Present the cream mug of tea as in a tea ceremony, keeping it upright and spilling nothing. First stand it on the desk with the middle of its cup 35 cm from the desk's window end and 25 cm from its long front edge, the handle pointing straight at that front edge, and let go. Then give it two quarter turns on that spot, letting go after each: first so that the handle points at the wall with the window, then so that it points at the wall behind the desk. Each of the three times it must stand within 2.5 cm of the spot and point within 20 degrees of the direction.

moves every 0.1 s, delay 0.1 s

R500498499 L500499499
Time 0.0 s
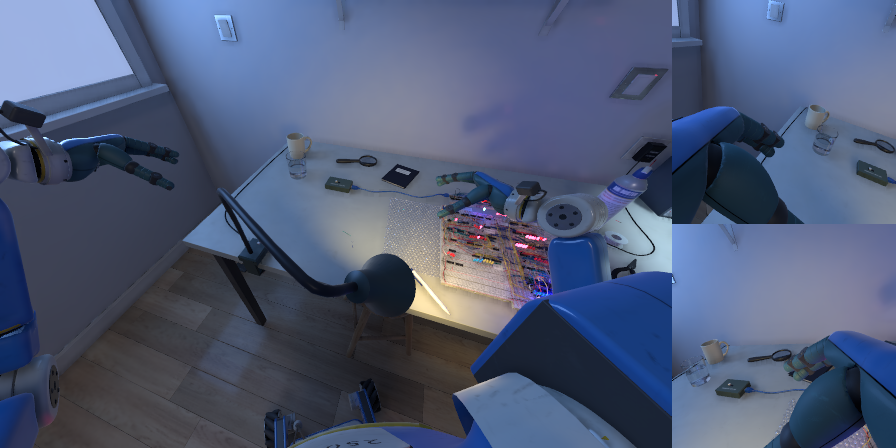C546 R562585356421554528526488596096t515488623i521606624m504606625e601617256 L416561346572562531540499408096t515512623i521394624m504394625e385598259

R500497499 L500497499
R500493499e500495501 L500493499e500495500
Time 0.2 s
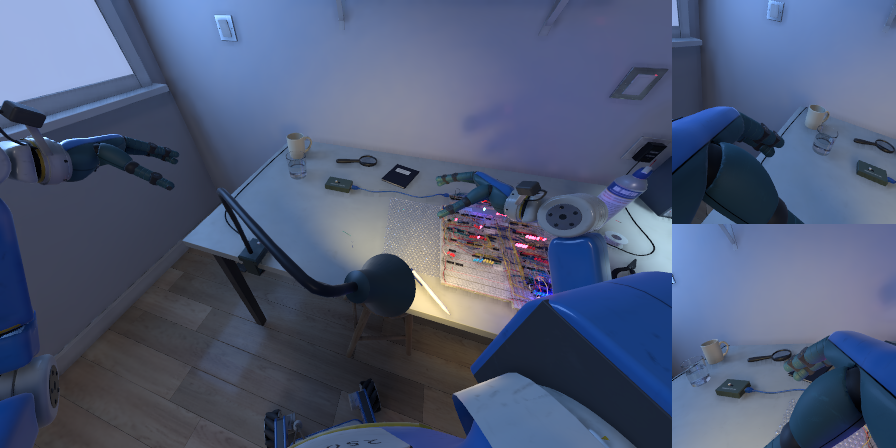C546 R562585356421554528526488596096t515488623i521606624m504606625e601617256 L416561346572562530540499408096t515512623i521394624m504394625e385598259

R500488499e499489500 L500487499e500489500
R500481499e499482500 L500481499e500483499
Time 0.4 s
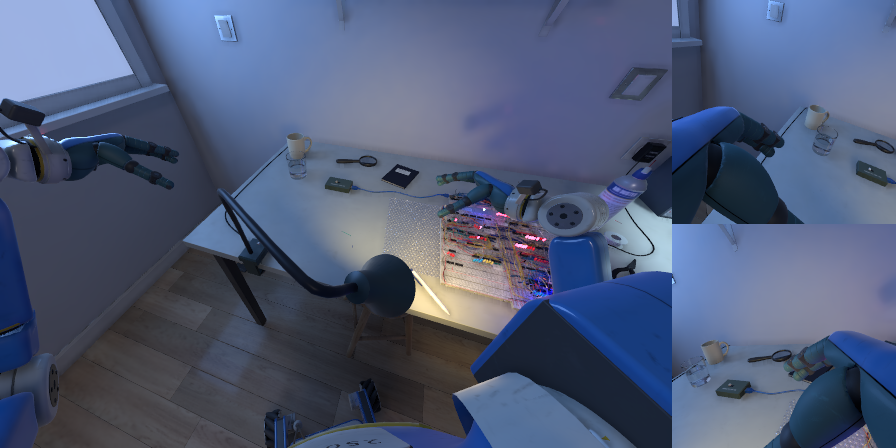C546 R562585356421554528526488596096t515488623i521606624m504606625e601617256 L416560346572562530540499408096t515512623i521394624m504394625e385598259

R500477498e500478500 L500477498e500478500
R500472499e502475502 L500472498e500475502
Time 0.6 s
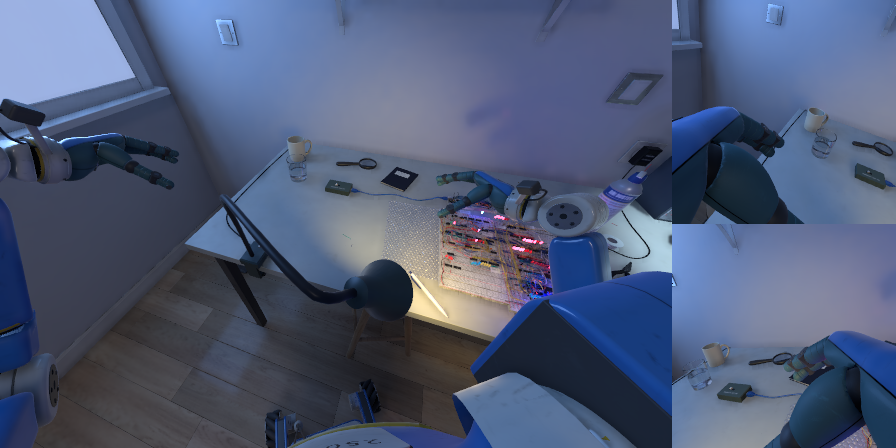C546 R562585356421554528526488596096t515488623i521606624m504606625e601618256 L416560346572562531540499408096t515512623i521394624m504394625e385598259

R500470499e502474503 L500470499e499474503
R500471499e501475503 L500471499e499474502
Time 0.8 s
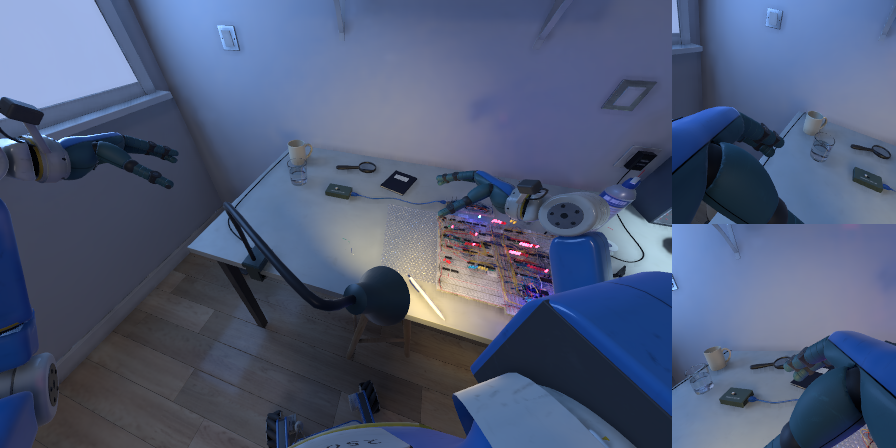C546 R562584356421554528526488596096t515488623i521606624m504606625e601618256 L416560346572562531540499408096t515512623i521394624m504394625e385598259

R500473499e500476501 L499474499e500475501
R499475499e500477500 L499476498e500477500
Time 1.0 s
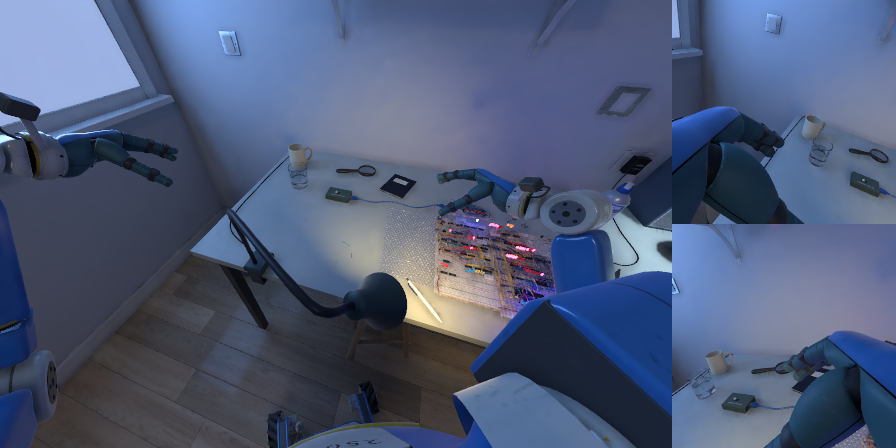C546 R562583356421554528526488596096t515488623i521606624m504606625e602617257 L416559346572562530540499408096t515512623i521394624m504394625e385597260

R499475499e500477501 L499475499e500477500
R500477499e500478500 L500477499e500478500
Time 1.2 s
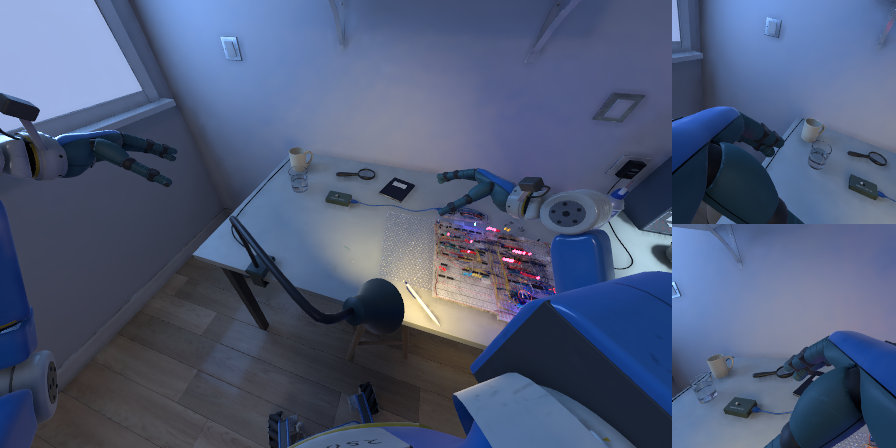C546 R562583356421554528526488596096t515488623i521606624m504606625e602617257 L416559346572562530540499408096t515512623i521394624m504394625e385598260

R500478499e499478499 L500478499e501479500
R500477499e499478499 L500477499e501478499
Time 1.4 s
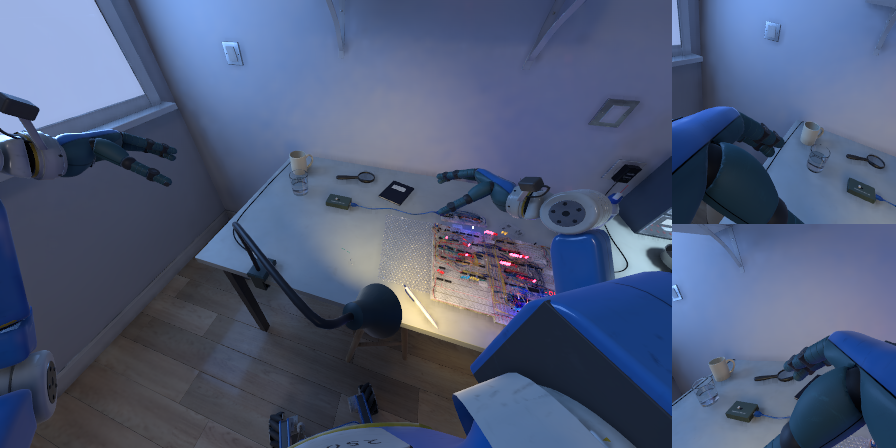C546 R562583356421554528526488596096t515488623i521606624m504606625e602617257 L416559346572562530540499408096t515512623i521394624m504394625e385597260

R500475498e499476500 L500475499e500476500
R500474498e500476500 L500475498e500476500
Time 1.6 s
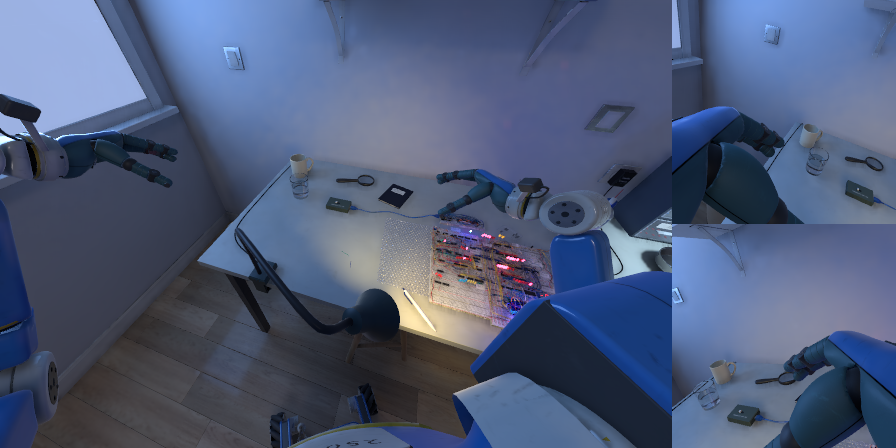C546 R562584356421554528526488596096t515488623i521606624m504606625e602618257 L416559346572562531540499408096t515512623i521394624m504394625e385598260

R500474499e501476501 L500474498e500476501
R500474499e501476501 L500474498e500476501
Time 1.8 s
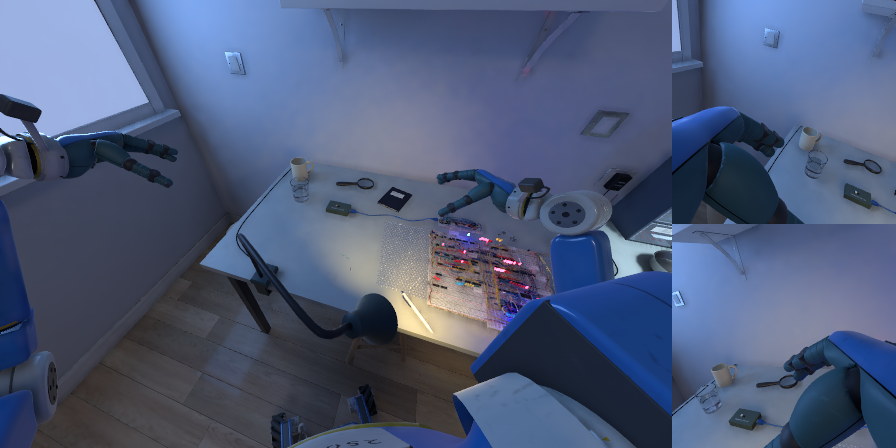C546 R562584356421554528526488596096t515488623i521606624m504606625e602618257 L416559346572562530540499408096t515512623i521394624m504394625e385598260

R500476499e500477501 L500476499e500477500
R500476499e499478500 L500477499e500477500
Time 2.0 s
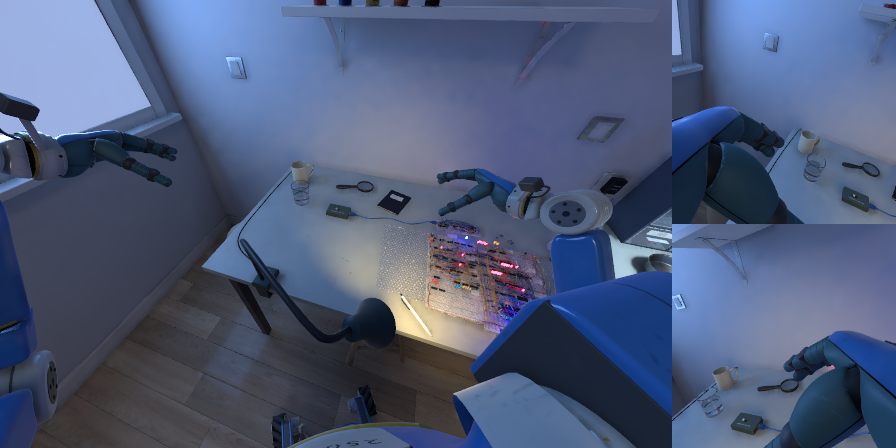C546 R562583356421554528526488596096t515488623i521606624m504606625e602617257 L416559346572562530540499408096t515512623i521394624m504394625e385597260

R500476499e499477500 L500476499e500477500
R500475499e500477500 L500475499e500476500
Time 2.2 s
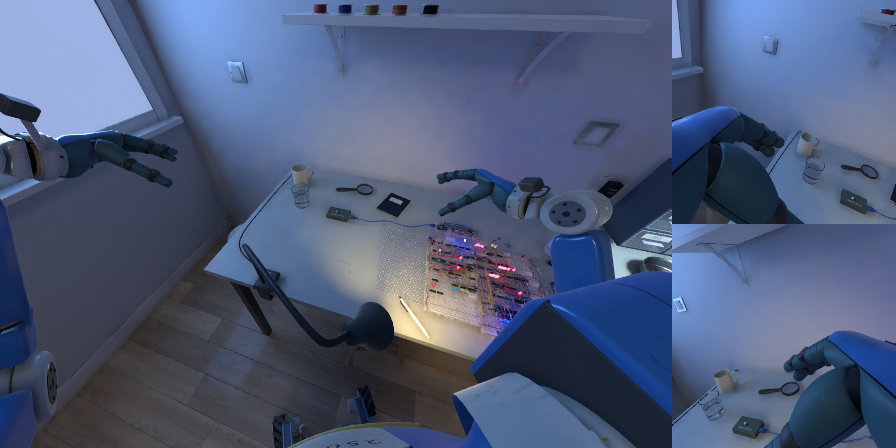C546 R562584356421554528526488596096t515488623i521606624m504606625e602617257 L416559346572562530540499408096t515512623i521394624m504394625e385598260

R500476499e500477500 L500476499e500477500
R499479498e498479498 L500479498e501480499
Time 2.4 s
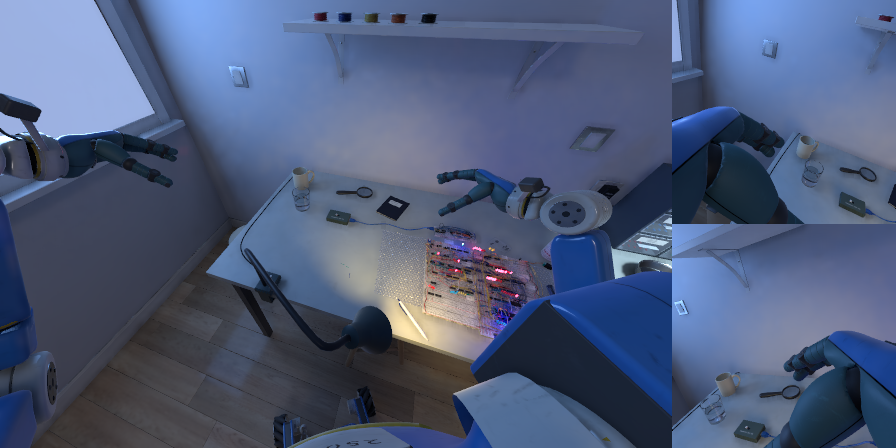C546 R562584356421554528526488596096t515488623i521606624m504606625e602617257 L416559346572562530540499408096t515512623i521394624m504394625e385598260

R499485498e497482497 L499484498e502484497
R500491499e498489498
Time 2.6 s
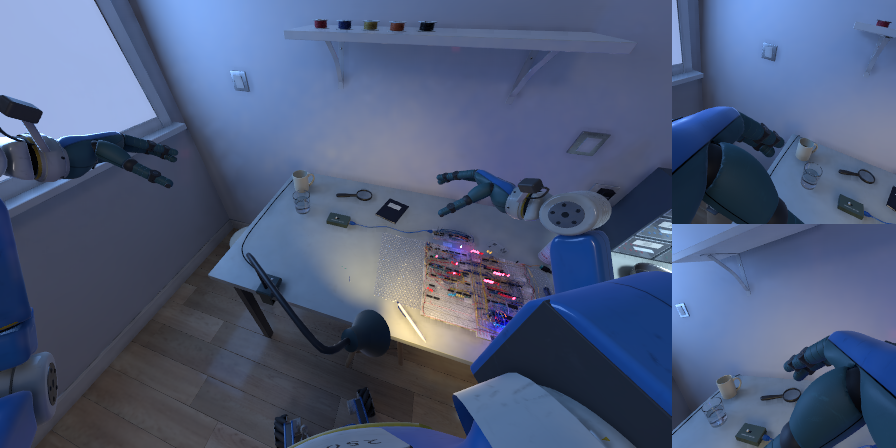C546 R562584356421554528526488596096t515488623i521606624m504606625e602618256 L416560346572562530540499408096t515512623i521394624m504394625e385598259

R500496499 L500496499
hold
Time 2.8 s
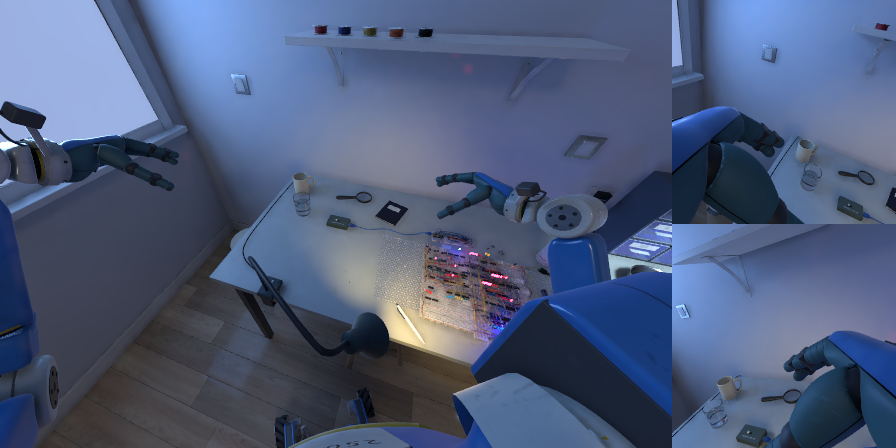C546 R562586356421554528526488596096t515488623i521606624m504606625e601617256 L416561346572562531540499408096t515512623i521394624m504394625e385598259

hold
hold
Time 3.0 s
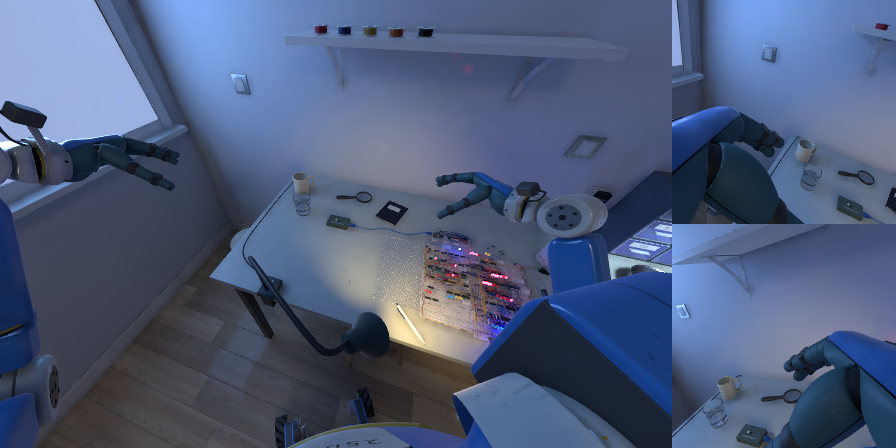C546 R562586356421554528526488596096t515488623i521606624m504606625e601617256 L416561346572562530540499408096t515512623i521394624m504394625e385598259

hold
hold
B500502498
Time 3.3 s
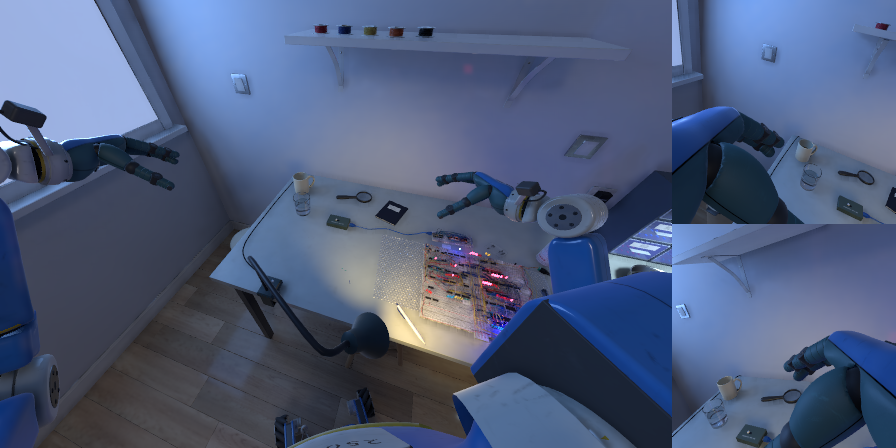C546 R562585356421554528526488596096t515488623i521606624m504606625e601617256 L416561346572562530540499408096t515512623i521394624m504394625e385598259

B501507494
B502512489
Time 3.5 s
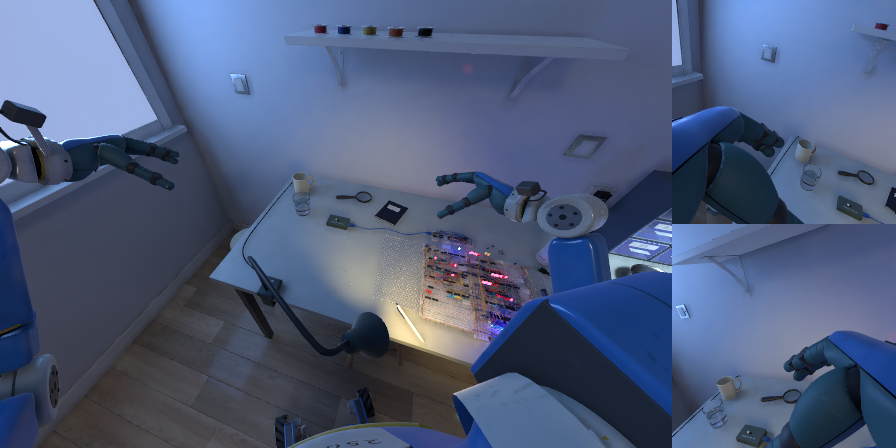C546 R562585356421554528526488596096t515488623i521606624m504606625e601617256 L416561346572562530540499408096t515512623i521394624m504394625e385598259

B503517484
B504522479
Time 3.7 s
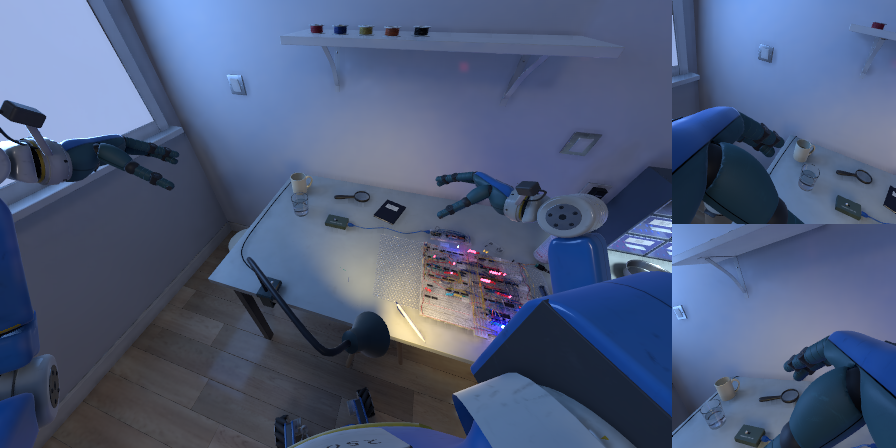C546 R561586356421554528526488596096t515488623i521606624m504606625e600617256 L416560346572562530540499408096t515512623i521394624m504394625e384598258

B504528474
B505533470
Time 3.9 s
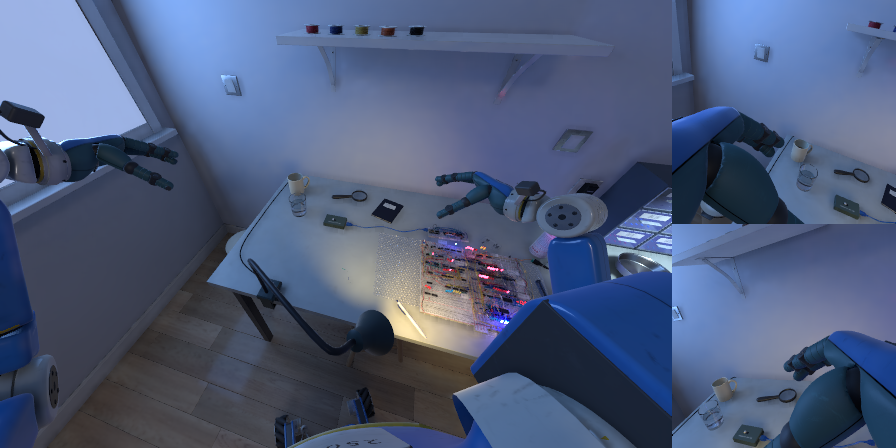C546 R561585356421554528526488596096t515488623i521606624m504606625e601617257 L415561346572562531540499408096t515512623i521394624m504394625e385598257

B506537466
B508541462
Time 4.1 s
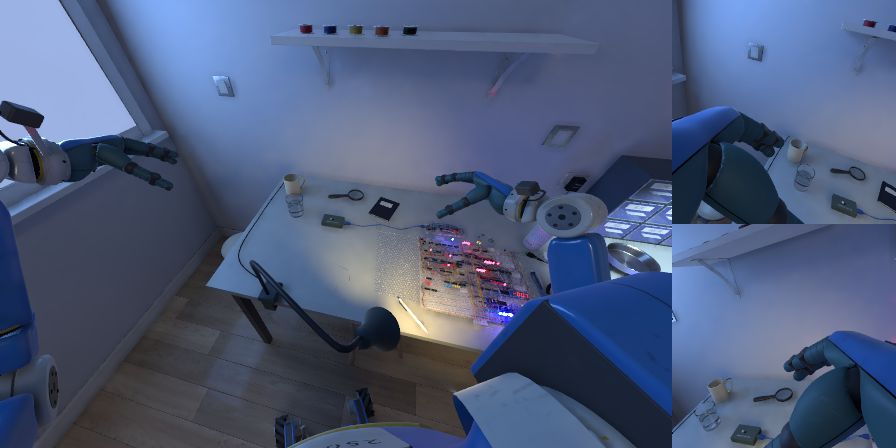C546 R561585356421554528526488596096t515488623i521606624m504606625e601617257 L415561346572562531540499408096t515512623i521394624m504394625e385598257

B508545458
B509549453
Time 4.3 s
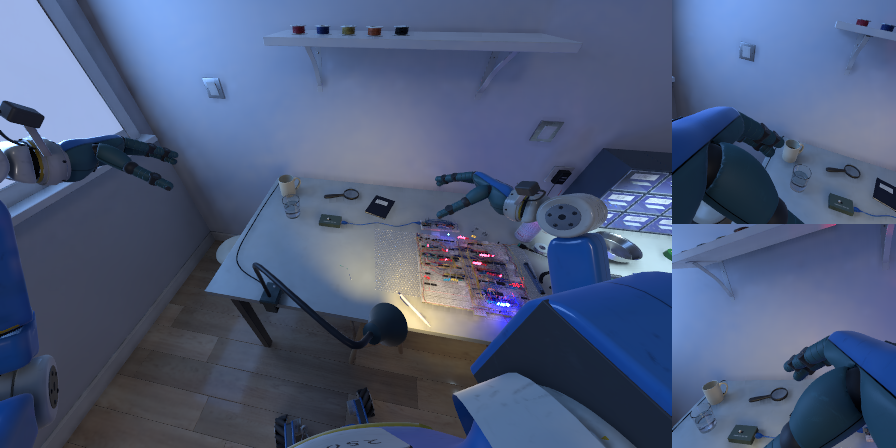C546 R561585356421554528526488596096t515488623i521606624m504606625e602617258 L415561346572562531540499408096t515512623i521394624m504394625e386598257

B510552450
B511557446
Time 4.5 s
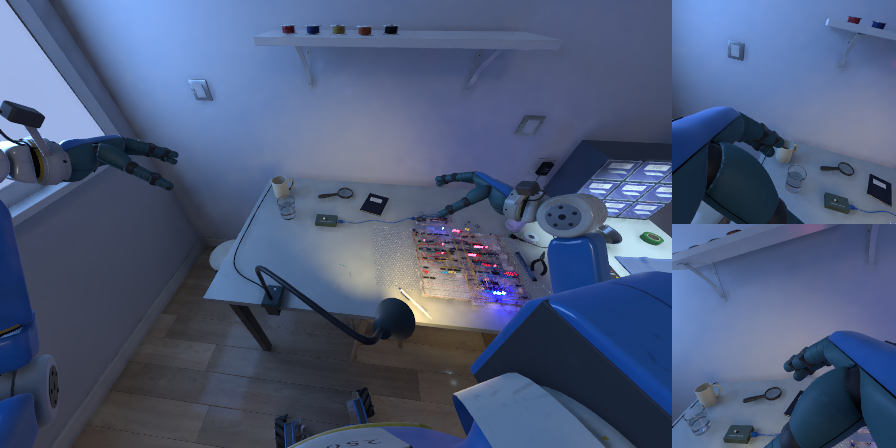C546 R561585356421554528526488596096t515488623i521606624m504606625e602617258 L415561346572562530540499408096t515512623i521394624m504394625e386598257

B512561443
B512563441
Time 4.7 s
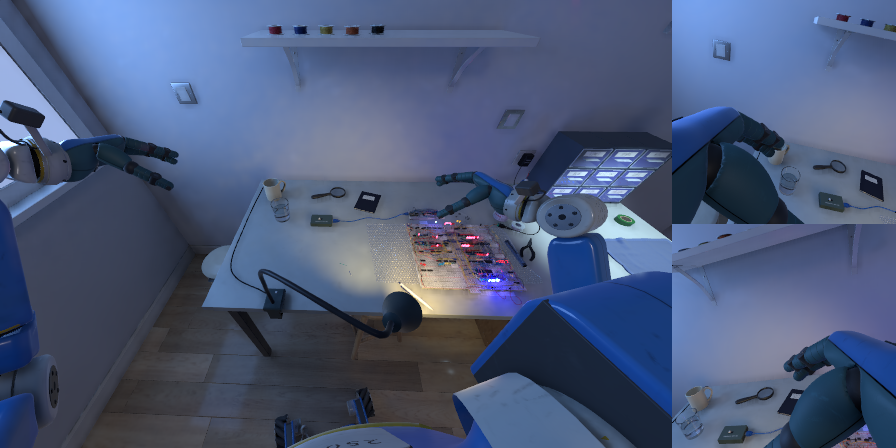C546 R561585356421554528526488596096t515488623i521606624m504606625e602617258 L415560346572562530540499408096t515512623i521394624m504394625e386598257

B513566438
B514568436
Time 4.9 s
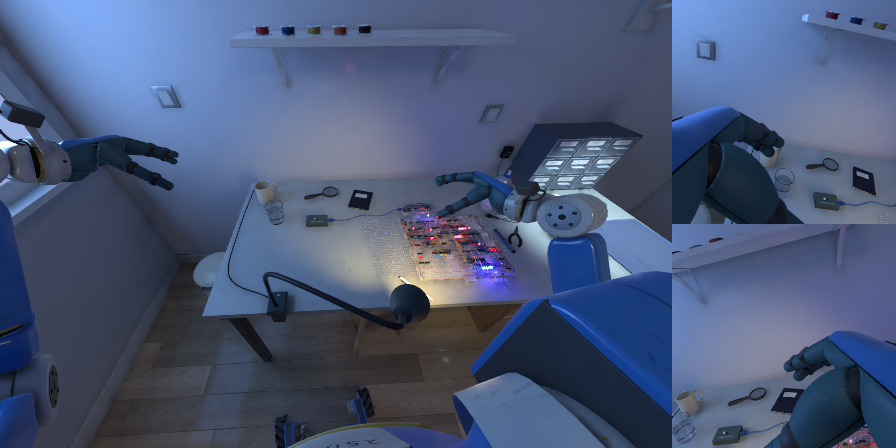C546 R561585356421554528526488596096t515488623i521606624m504606625e603617259 L415561346572562530540499408096t515512623i521394624m504394625e387598257

B515571434
B515573431
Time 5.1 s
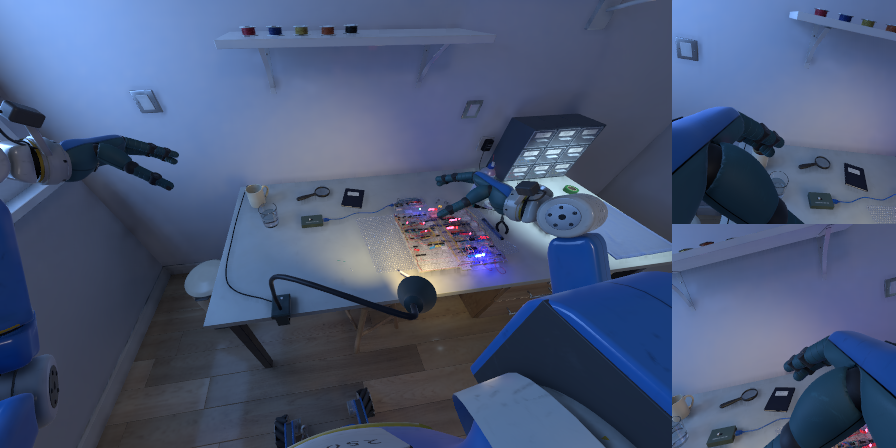C545 R562585356421554528526488596096t515488623i521606624m504606625e603617259 L416561346572562530540499408096t515512623i521394624m504394625e387598257

B515574430
B516576428
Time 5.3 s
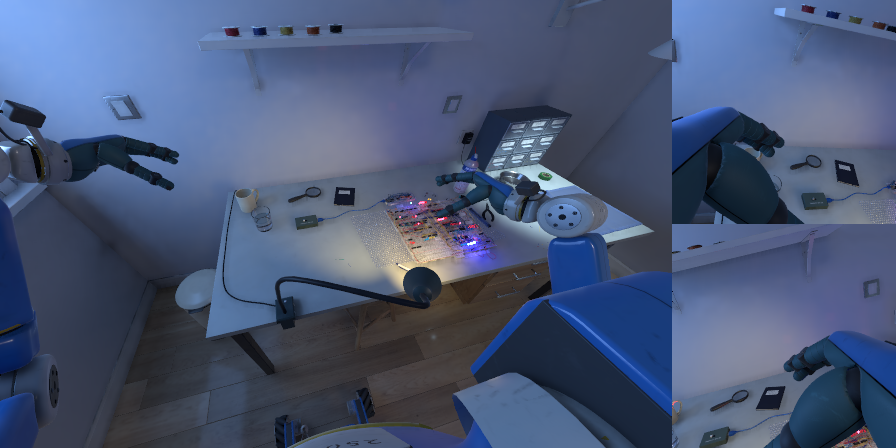C546 R562585356421554528526488596096t515488623i521606624m504606625e600617256 L416561346572562530540499408096t515512623i521394624m504394625e385598259

B516576428
B517578427
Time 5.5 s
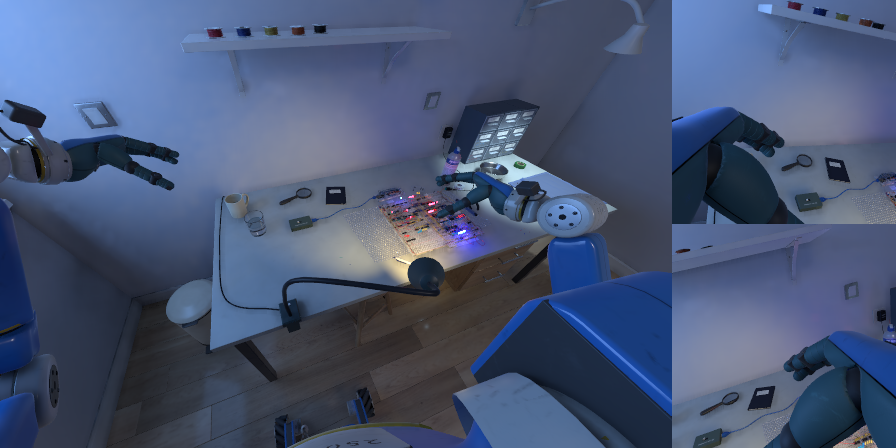C545 R562585356421554528526488596096t515488623i521606624m504606625e600617256 L416560346572562530540499408096t515512623i521394624m504394625e384598259

B516577428
B516577427
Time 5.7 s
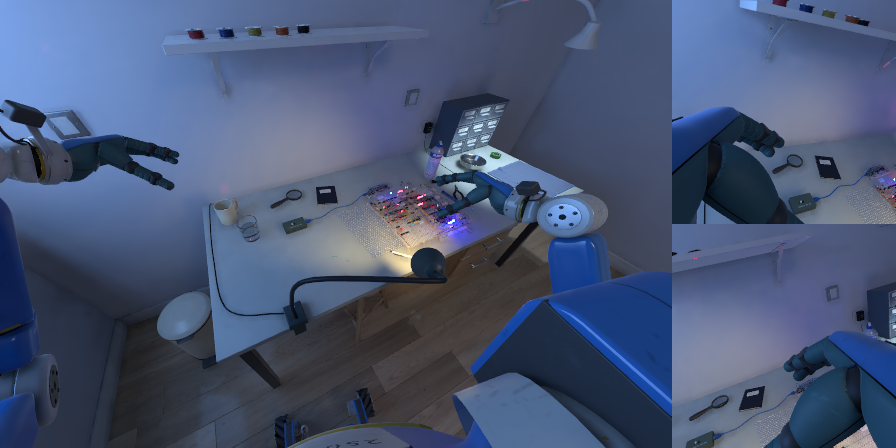C545 R562585356421554528526488596096t515488623i521606624m504606625e604617259 L416561347572562530540499408096t515512623i521394624m504394625e388598257

B516575428
B516574430
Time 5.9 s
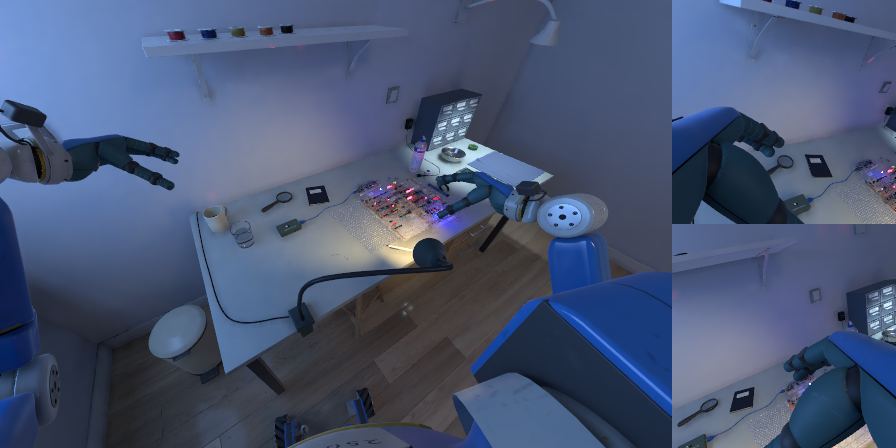C546 R562585356421554528526488596096t515488623i521606624m504606625e604617259 L416561347572562530540499408096t515512623i521394624m504394625e388598257

B516575429
B515573431
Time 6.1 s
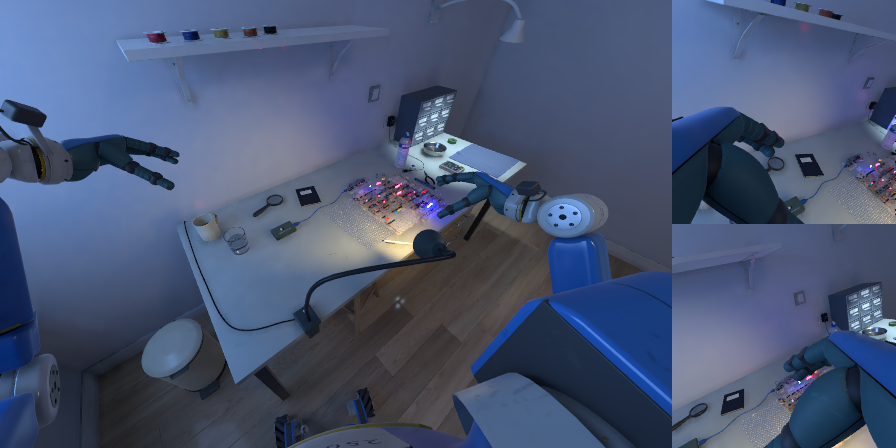C545 R562585356421554528526488596096t515488623i521606624m504606625e604617259 L416561347572562530540499408096t515512623i521394624m504394625e388598257

B514571433
B514570435
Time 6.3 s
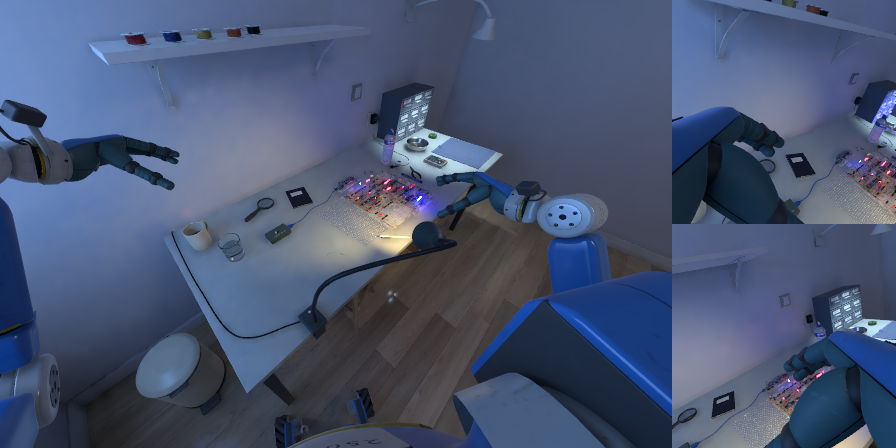C546 R562585356421554528526488596096t515488623i521606624m504606625e604617259 L416561346572562530540499408096t515512623i521394624m504394625e388598257

B514567437
B513564440
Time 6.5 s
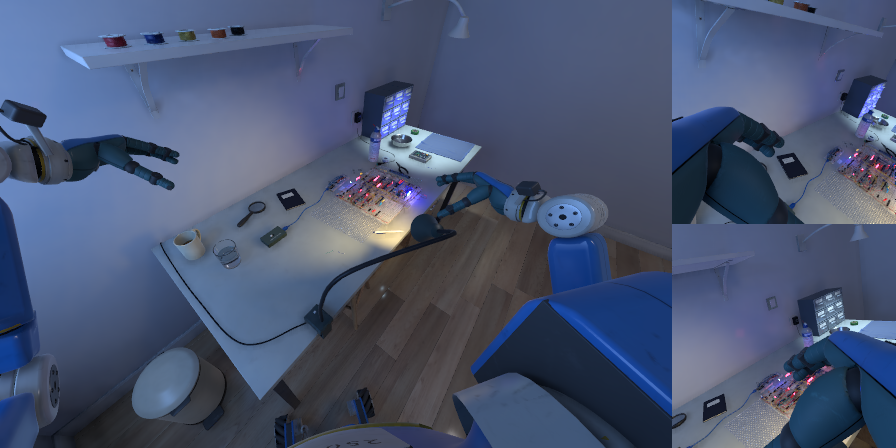C545 R562585356421554528526488596096t515488623i521606624m504606625e604617259 L416561347572562530540499408096t515512623i521394624m504394625e388598257

B512562441
B511559445
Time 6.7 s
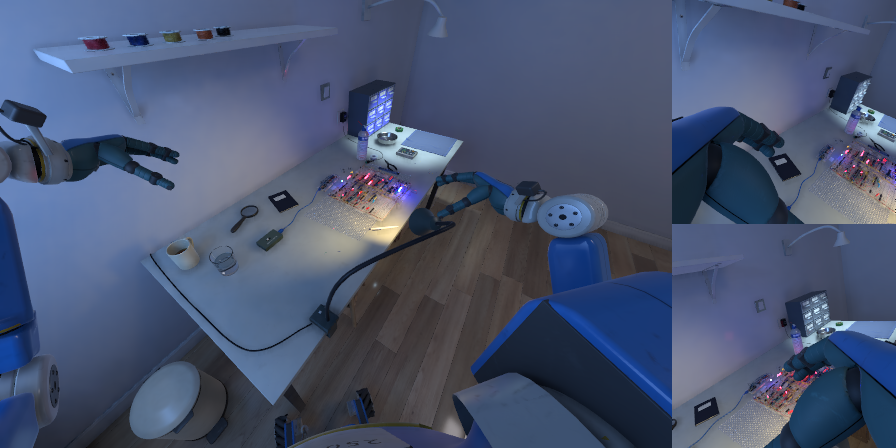C546 R562585356421554528526488596096t515488623i521606624m504606625e604617259 L416561346572562530540499408096t515512623i521394624m504394625e388598257

B511555448
B510551452
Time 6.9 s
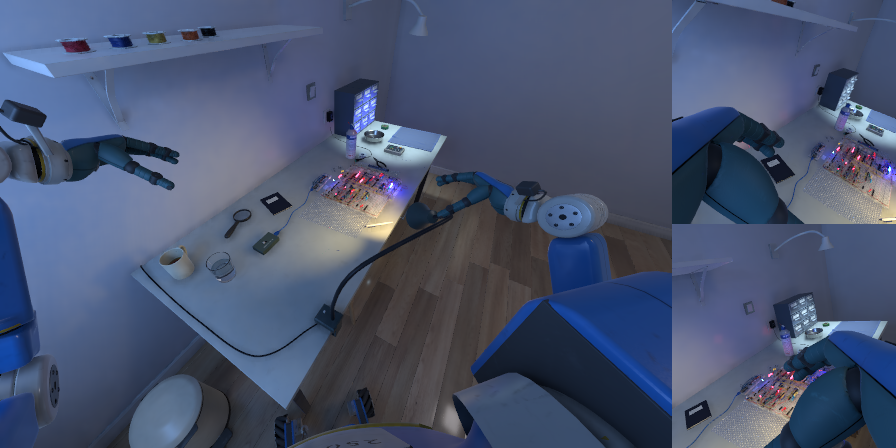C546 R562585356421554528526488596096t515488623i521606624m504606625e604617258 L416561346572562530540499408096t515512623i521394624m504394625e388598257

B509547455
B508543459
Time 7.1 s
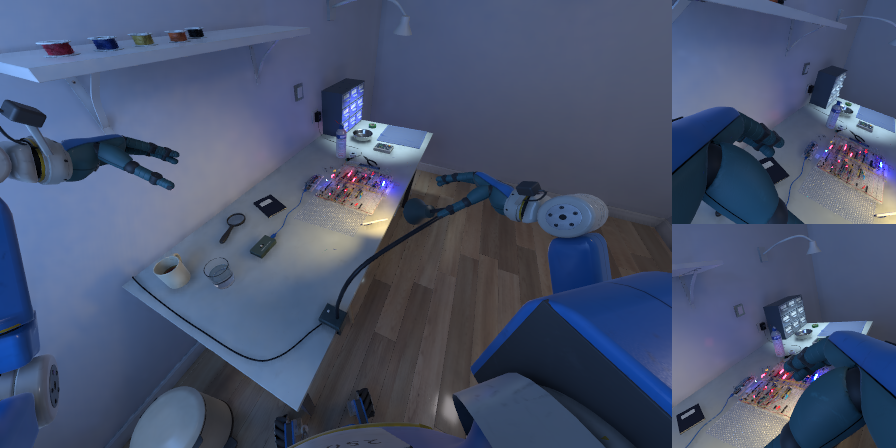C546 R562585356421554528526488596096t515488623i521606624m504606625e604617258 L416561346572562530540499408096t515512623i521394624m504394625e388598258

B507538464
B506534468
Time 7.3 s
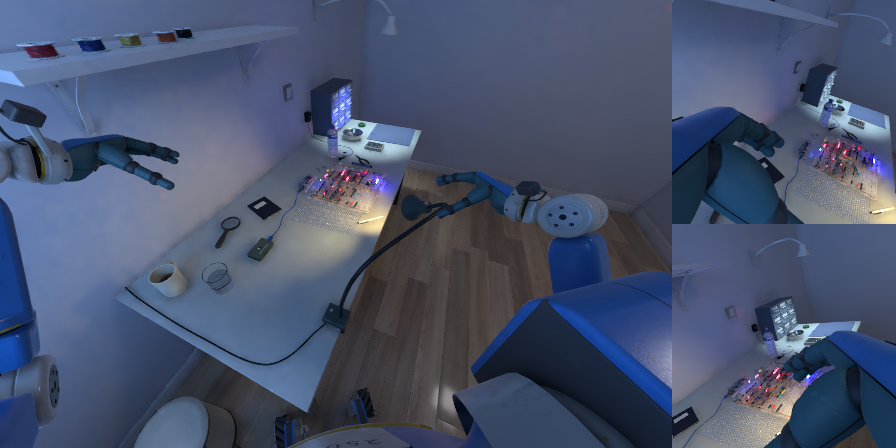C546 R562585356421555528526488596096t515488623i521606624m504606625e604617257 L416561346572562530540499408096t515512623i521394624m504394625e388598258

B504529473
B504524477
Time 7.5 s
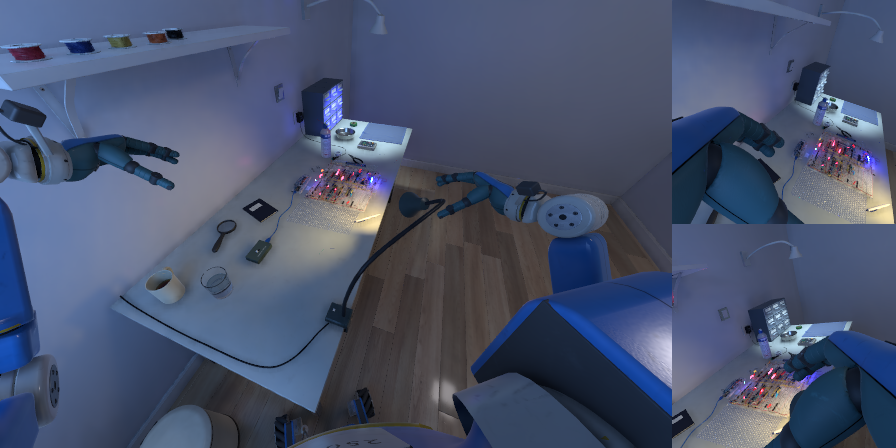C546 R562585356421555528526488596096t515488623i521606624m504606625e603617257 L416561346572562530540499408096t515512623i521394624m504394625e387598258

B503520482
B502515486
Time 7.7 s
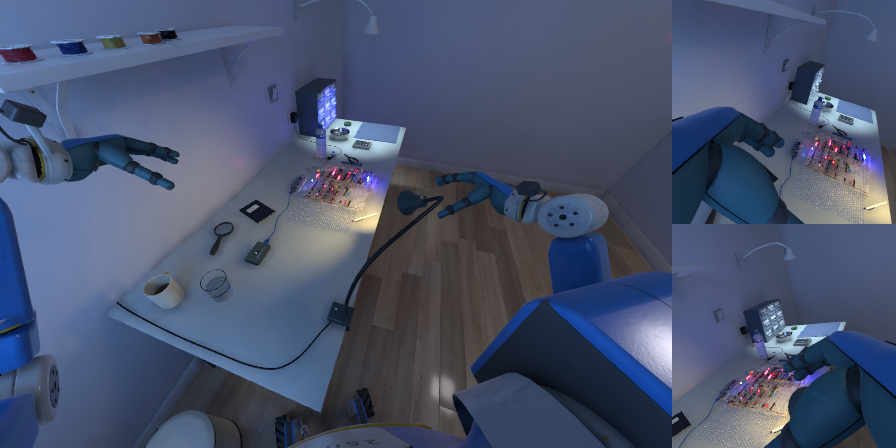C546 R562585356421555528526488596096t515488623i521606624m504606625e603617257 L416561346572562530540499408096t515512623i521394624m504394625e387598259

B501510491
hold
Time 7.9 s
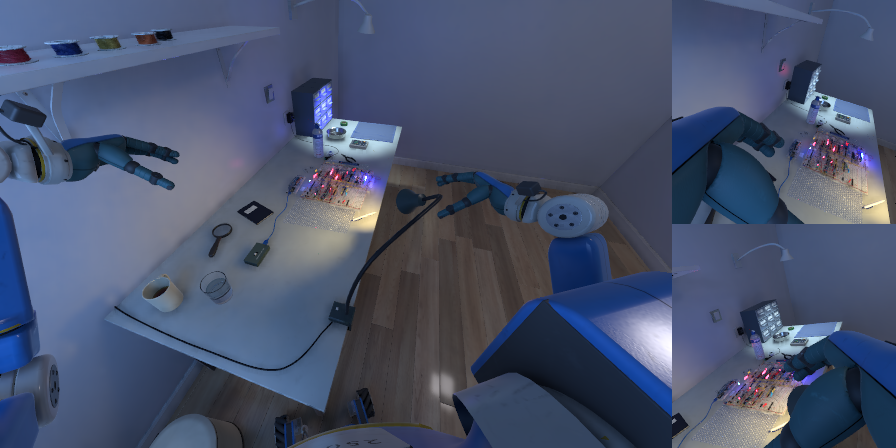C546 R562585356421555528526488596096t515488623i521606624m504606625e602617256 L416561346572562530540499408096t515512623i521394624m504394625e386598259

L503498499
hold
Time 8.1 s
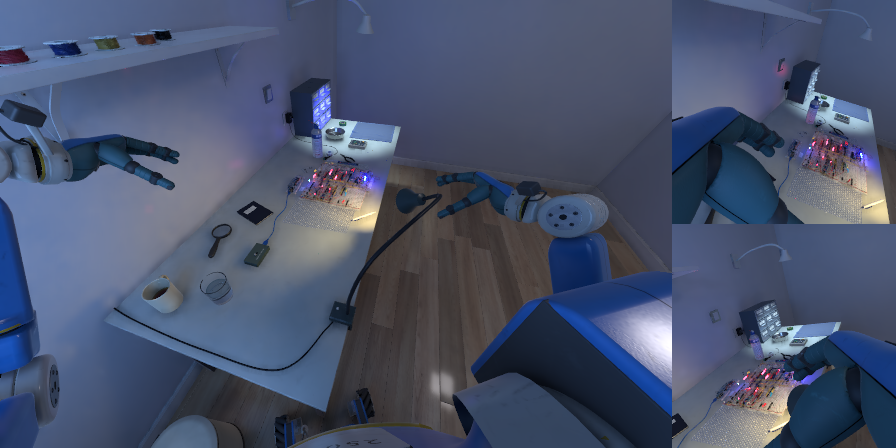C546 R562585356421555528526488596096t515488623i521606624m504606625e602617256 L416561346572562530540499408096t515512623i521394624m504394625e386598259

hold
hold
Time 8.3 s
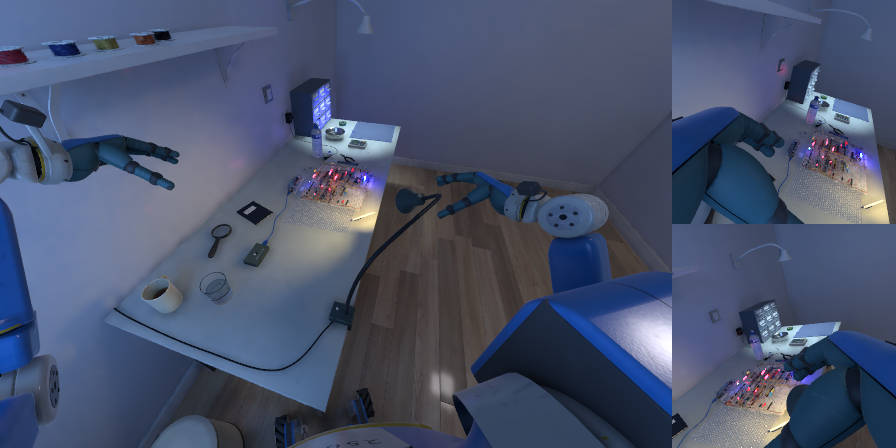C546 R562585356421554528526488596096t515488623i521606624m504606625e601617256 L416561346572562530540499408096t515512623i521394624m504394625e385598259

hold
hold
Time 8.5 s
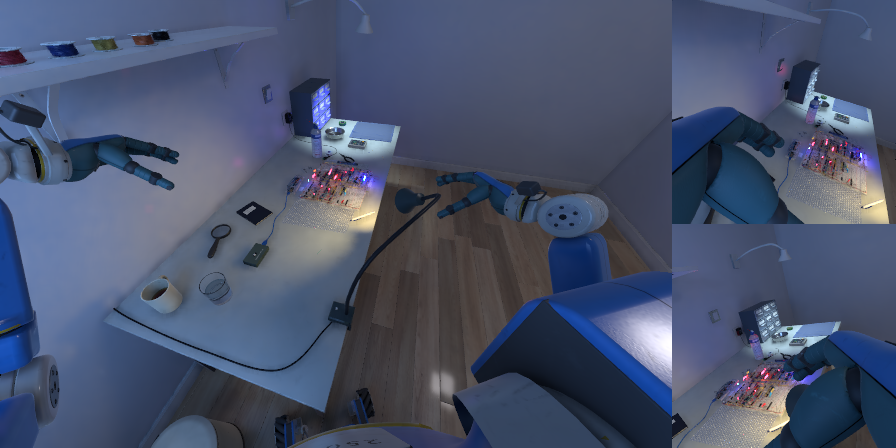C546 R562585356421554528526488596096t515488623i521606624m504606625e601617256 L416561346572562530540499408096t515512623i521394624m504394625e385598259

L498501498500499500500
L497504497499497501500
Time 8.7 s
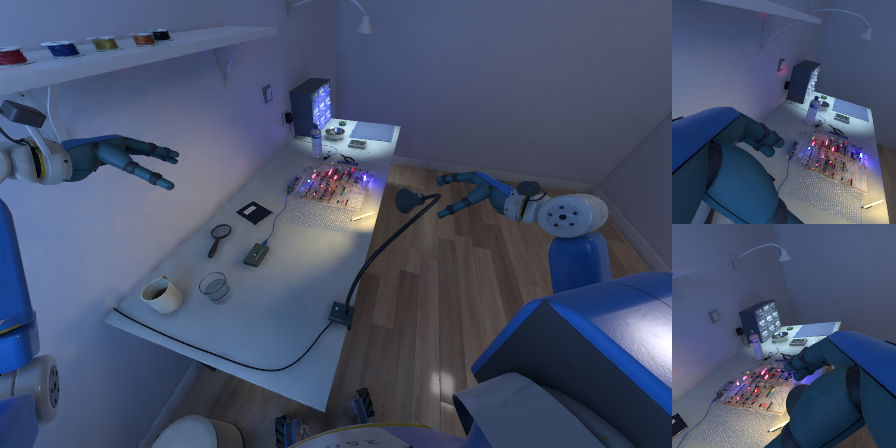C546 R562585356421554528526488596096t515488623i521606624m504606625e601617256 L416561346572562531540499408096t515512623i521394624m504394625e385598259

L494510496498493501500
L490515494498490502500
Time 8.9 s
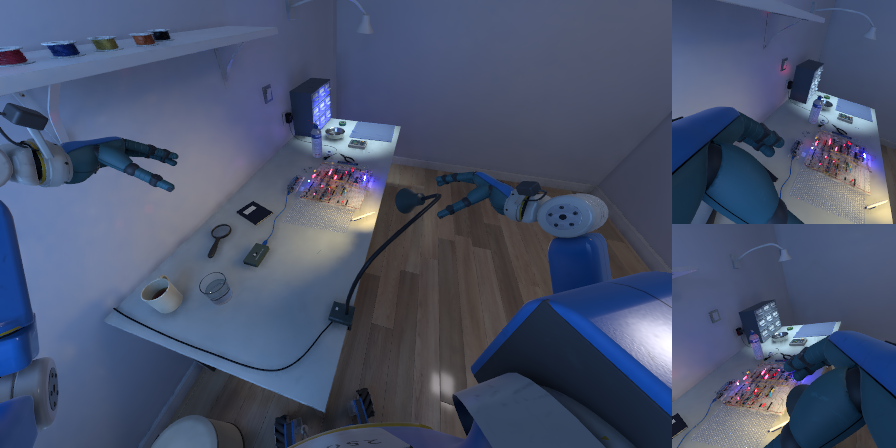C546 R562585356421554528526488596096t515488623i521606624m504606625e601617256 L415562346571563532542498409096t515512623i521394624m504394625e385598258

L486522493497487502500
L483527492496484503500
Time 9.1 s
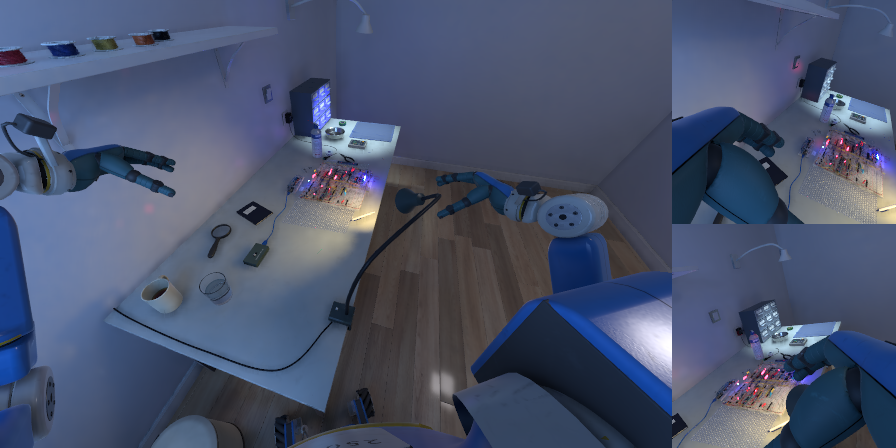C546 R562585356421554528526488596096t515488623i521606624m504606625e601617256 L413566345568564536549498413096t515512623i521394624m504394625e385600256

L481531491495482504500
L481533491495480504500
